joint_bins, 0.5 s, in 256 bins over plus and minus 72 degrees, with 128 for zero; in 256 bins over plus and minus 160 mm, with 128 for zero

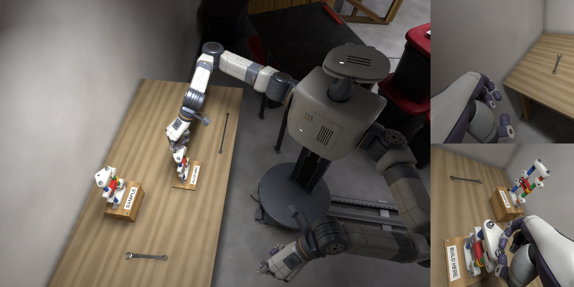R joints 109 86 -98 119 71 -69 48, 498 -394 197, 3 5 -100, 99 -17 2, 1, tips 14 34 107, 22 56 109, 7 44 75, -10 40 67, -22 40 60. L joints 94 45 -75 96 77 -68 57, 632 138 278, 2 -36 -93, -100 4 -4, 14, tips 17 -26 107, 17 -68 108, 6 -43 74, -10 -40 66, -22 -39 60. Torso joints 608. Base. Camera 840 169 1157, -39 -40 -83, -68 73 -4

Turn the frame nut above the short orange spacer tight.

128 128 128 128 128 128 128 14 129 123 128 125 135 129 128 128 128 128 128 128 128 128 128 128 128 128 128 128 128 128 37 128 128 128 128 128 128 128 128 128 128 128 128 128 128 128 128 128 128 128
